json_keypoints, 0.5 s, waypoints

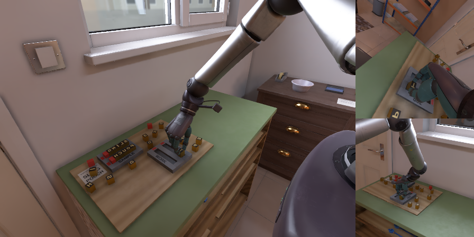R 510 -43 913, -1 -1 -100, -8 100 -1, 7, tips 15 32 124, 15 63 125, 7 45 63, -10 43 56, -22 42 50. Base. Camera 140 307 1361, 63 -57 -52, -68 -73 -2
{"arm": {"points": [511.2, -41.3, 1033.2, 511.2, -56.4, 913.4, 508.8, -29.3, 913.1], "thumb": [15.0, 31.7, 124.0], "index": [15.2, 63.3, 124.7], "middle": [6.6, 44.7, 62.8], "ring": [-10.2, 43.3, 55.8], "little": [-22.0, 42.0, 50.5]}, "base": [0.0, 0.0, 0.000]}

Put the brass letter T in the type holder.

{"arm": {"points": [509.2, -42.1, 1023.2, 509.8, -53.4, 903.3, 508.1, -33.2, 903.1], "thumb": [15.0, 32.5, 124.1], "index": [15.3, 62.0, 124.5], "middle": [6.6, 44.7, 62.7], "ring": [-10.3, 43.5, 55.7], "little": [-21.7, 42.1, 50.4]}}
